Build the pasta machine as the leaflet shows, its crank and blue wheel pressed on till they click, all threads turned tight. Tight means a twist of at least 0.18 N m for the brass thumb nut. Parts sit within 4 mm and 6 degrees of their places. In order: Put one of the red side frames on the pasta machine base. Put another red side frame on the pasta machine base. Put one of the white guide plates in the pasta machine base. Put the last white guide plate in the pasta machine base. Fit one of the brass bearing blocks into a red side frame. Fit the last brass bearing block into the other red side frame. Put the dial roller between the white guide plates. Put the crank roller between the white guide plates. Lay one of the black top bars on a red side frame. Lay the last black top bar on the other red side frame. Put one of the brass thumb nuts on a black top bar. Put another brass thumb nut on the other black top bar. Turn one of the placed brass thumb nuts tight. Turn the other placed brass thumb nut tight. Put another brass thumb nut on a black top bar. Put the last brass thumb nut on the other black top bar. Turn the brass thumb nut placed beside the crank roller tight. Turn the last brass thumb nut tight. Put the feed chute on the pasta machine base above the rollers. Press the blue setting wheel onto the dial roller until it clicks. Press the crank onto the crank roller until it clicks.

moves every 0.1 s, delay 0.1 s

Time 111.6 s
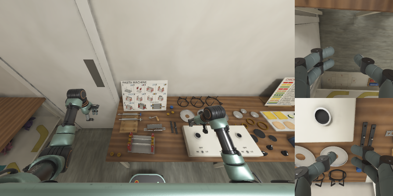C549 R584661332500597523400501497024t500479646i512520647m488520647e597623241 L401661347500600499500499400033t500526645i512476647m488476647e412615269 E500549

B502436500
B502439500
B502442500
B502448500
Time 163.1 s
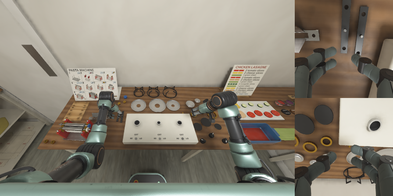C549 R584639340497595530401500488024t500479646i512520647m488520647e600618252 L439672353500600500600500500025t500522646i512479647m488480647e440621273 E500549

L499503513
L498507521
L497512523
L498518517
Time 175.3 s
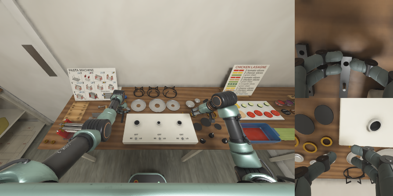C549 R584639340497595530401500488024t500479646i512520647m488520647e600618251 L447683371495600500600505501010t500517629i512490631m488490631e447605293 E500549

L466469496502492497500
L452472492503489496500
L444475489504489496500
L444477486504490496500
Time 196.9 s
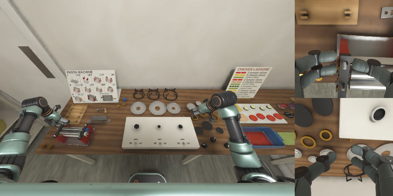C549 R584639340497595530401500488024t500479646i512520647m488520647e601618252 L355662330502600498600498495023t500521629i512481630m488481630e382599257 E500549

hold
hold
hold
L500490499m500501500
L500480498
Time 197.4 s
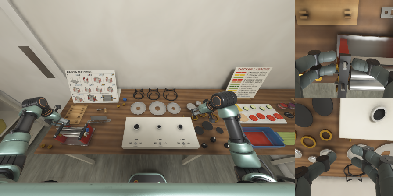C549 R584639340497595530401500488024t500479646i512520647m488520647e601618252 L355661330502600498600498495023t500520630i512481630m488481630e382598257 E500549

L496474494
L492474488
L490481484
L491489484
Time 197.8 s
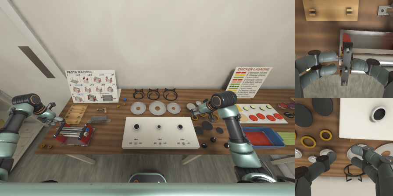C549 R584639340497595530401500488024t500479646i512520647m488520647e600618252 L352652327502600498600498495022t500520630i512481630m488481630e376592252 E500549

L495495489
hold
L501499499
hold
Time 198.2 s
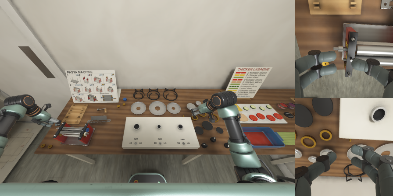C549 R584639340497595530401500488024t500479646i512520647m488520647e601618252 L350651324502600498600498495022t500520630i512481630m488481630e374590250 E500549

Lm500499500
Lt500506506i500494506m500493506
Lt500521514i500477515m500477515
Lt500542517i500458517m500458517
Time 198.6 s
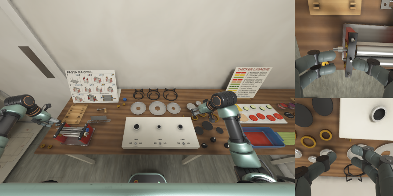C549 R584639340497595530401500488024t500479646i512520647m488520647e601618252 L350651324502600498600498495036t500527636i512474637m488474637e374590250 E500549

Lt500546510i500453510m500453510
Lt500531503
Lt500517498i500484498m500484498
Lt500507498
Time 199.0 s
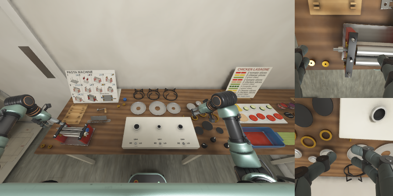C549 R584639340497595530401500488024t500479646i512520647m488520647e601618252 L350651324502600498600498495126t500573647i512427647m488427647e374590250 E500549

hold
R501500500500501500500t500496500i500504500m500504500 L503498499t500497499i500503499m500503499
R500503509499507502500t500495500i500505500m500505500 L512494499500496500500t500488500i500511500m500511500
R497507519498515504500 L525490498500492499500t500488500m500511500
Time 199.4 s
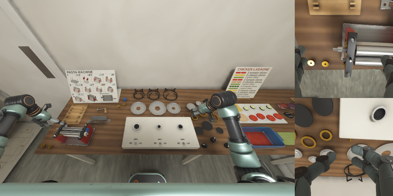C549 R584639341497595530400500492029t500476646i512522647m488522647e599619254 L352650325502600498600498497122t500570646i512431647m488431647e374590249 E500549

R489512530495523507500 L538487496500488497500t500490499i500510499m500511499
R479514536493527508500 L548486492499486496500t500493499i500510499m500510499
R464513539490527507500 L554486487497485496500t500494500i500510500m500511500
R451508536489525506500 L555488481495486496500t500495500i500512500m500512500
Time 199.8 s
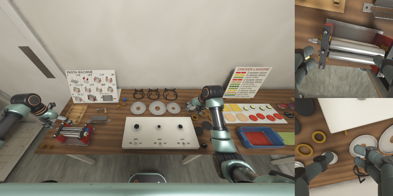C549 R576645356496598521404490528034t500474646i512525647m488525647e579620271 L371645322506600497599494516096t500558645i512445647m488445646e371586244 E500549

R443501530489521503500 L553490476494487496500t500494500i500512500m500512500
R439495524489517501500 L554491471493487496500t500493500i500511500m500512500
R443490515491512500500 L551492468492488497500t500492500i500512500m500512500
R450488510493508499500 L549493465492489498500t500491500i500512500m500512500
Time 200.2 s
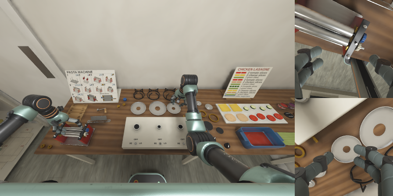C549 R551644366497600506415495552034t500474646i512525647m488525647e555611287 L393642311512599490594493534075t500551646i512458647m488459647e369582239 E500549

R461489506495505498500 L547493461491490498500t500491500i500512500m500512500
R471490503497504498500 L545494458490490499500t500491500i500512500m500512500
R485494501499502499500 L541495457490490499500t500491500i500505500m500505500
L539495456490491500500t500488500i500505500m500505500
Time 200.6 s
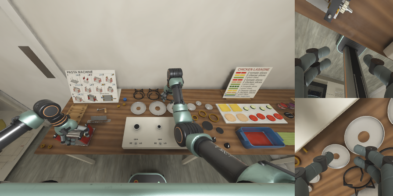C549 R538641368500600500418500557034t500474646i512525647m488525647e545605291 L412640294515597479588497548051t500540646i512471647m488472647e368578235 E500549

R502499499500500500500 L533496459491492500500t500488500i500504500
L527498464493492501500t500499500i500502500m500502500
L518502473495494501500t500491498i500510498m500509498
L512505482498496500500t500496500i500501500m500501500
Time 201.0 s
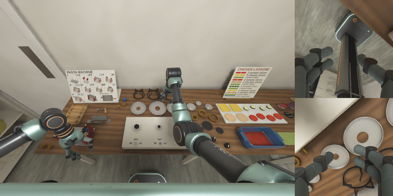C549 R538641368500600500418500558034t500474646i512525647m488525647e545605292 L423640280516594471582504557039t500532645i512475647m488476646e367577233 E500549

L506504489499497500500t500489497i500507498m500507498
L502501495t500478492i500515495m500514495
Lt500500501i500497501m500497501
Li500493502
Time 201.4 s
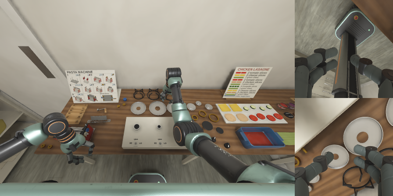C549 R538641368500600500418500557034t500474646i512525647m488525647e545605292 L424641277517594470580504559012t500514641i512485644m488485644e367577232 E500549

hold
hold
hold
R502499499
hold
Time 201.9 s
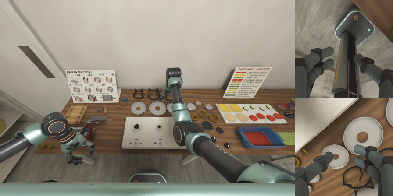C549 R538641368500600500418500557034t500474646i512525647m488525647e545605292 L424641277517594470580504559033t500526646i512475647m488476647e367577232 E500549

hold
hold
B501502500
B503509500
B505520500
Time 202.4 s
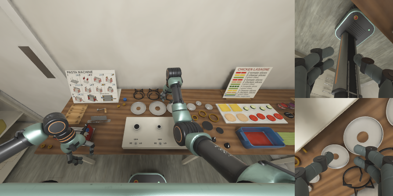C549 R538641368500600500418500557034t500474646i512525647m488525647e544605292 L424641278517594470580505559033t500526646i512475647m488475647e366577232 E500549

B508531499
B510540499
R495499500 B513549499
B514556500
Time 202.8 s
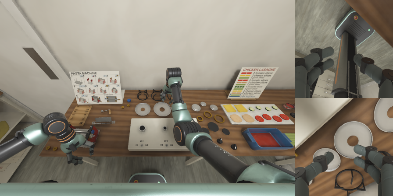C549 R538641368500600500418500557034t500474646i512525647m488525647e544604292 L424641278517594470580505559033t500526646i512475647m488475647e366577232 E500549

B516562499
B516565499
B517568499
B518568499
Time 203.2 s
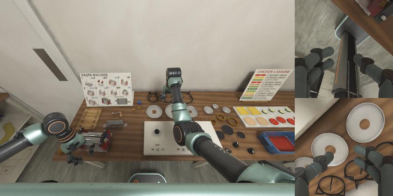C549 R538641368500600500418500557034t500474646i512525647m488525647e545604292 L424641277517594470580504559033t500526646i512475647m488475647e367577232 E500549

B518568499
B517564499
B515561499
B514553499
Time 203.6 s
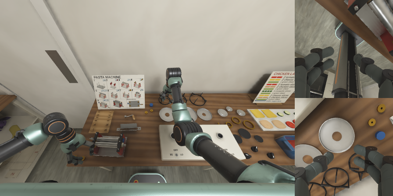C549 R539641368500600500418500557034t500474646i512525647m488525647e549604291 L425642277517594470580504559033t500526646i512475647m488475647e371577230 E500549

B511545500
B509537500
B507528499
B505518499
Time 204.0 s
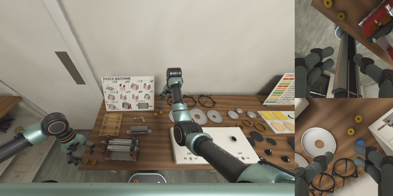C549 R539641368501600500418500558034t500474646i512525647m488525647e547605292 L425641277517594470580504559033t500526646i512475647m488475647e368577231 E500549

hold
hold
hold
hold
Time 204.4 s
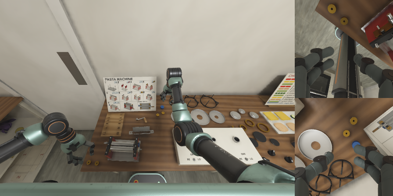C549 R539641368500600500418500558034t500474646i512525647m488525647e545605292 L425641277517594470580504559033t500526646i512475647m488475647e367577231 E500549

hold
hold
hold
hold
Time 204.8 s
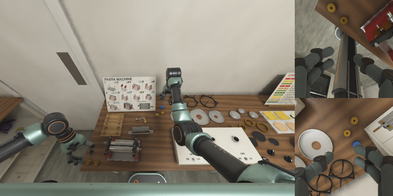C549 R538641368500600500418500557034t500474646i512525647m488525647e546604292 L424642277517594470580504559033t500526646i512475647m488475647e367577232 E500549

hold
hold
hold
R499511500 L501511499504499501500
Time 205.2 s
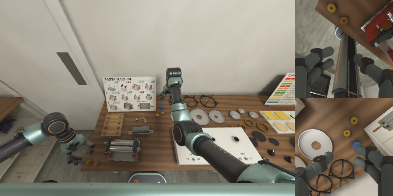C549 R538641368500600500418500557034t500474646i512525647m488525647e545605292 L424641277517594470580504559033t500526646i512475647m488475647e367577232 E500549

R498525502500499500500 L501524500508498503500
R497538501 L501537500512496505500
R497545500500498500500 L502544499515495508500
R497546498 L500545496515494510500
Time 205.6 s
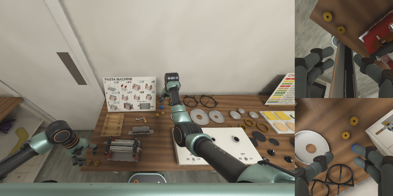C549 R537655369501600499417501556034t500474646i512525647m488525647e546606290 L425656278512598486577500563033t500526646i512475647m488475647e375590220 E500549

R498540497 L498538493513494510500
R499533497 L497531492509495509500
R500523498501499501500 L498522493505497506500
R500512499 L498512496502498503500
